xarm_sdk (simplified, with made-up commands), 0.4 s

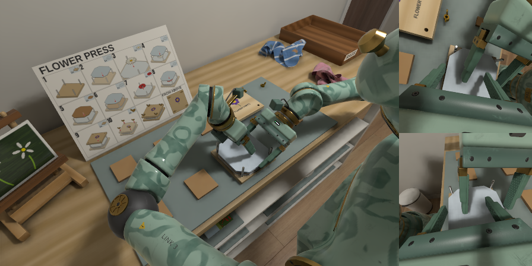R 429 -54 55, 12 82 -56, 99 -5 14, 89. L 477 -57 55, -14 -45 -88, -99 5 13, 89. Base. Camera 173 319 595, 55 -41 -73, -63 -78 -3
right.set_servo_cartesian([428.6, -54.4, 54.6, 165.6, -54.9, 98.9])
right.set_gripper_position(685)
left.set_servo_cartesian([476.7, -57.4, 55.3, 171.8, -26.6, -89.1])
left.set_gripper_position(688)
base.move(0.0, 0.0, 0.0)

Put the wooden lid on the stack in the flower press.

right.set_servo_cartesian([425.0, -60.9, 90.0, 167.3, -54.6, 97.4])
left.set_servo_cartesian([480.2, -52.2, 87.4, 172.8, -27.9, -89.7])
base.move(0.1, 0.0, 0.0)
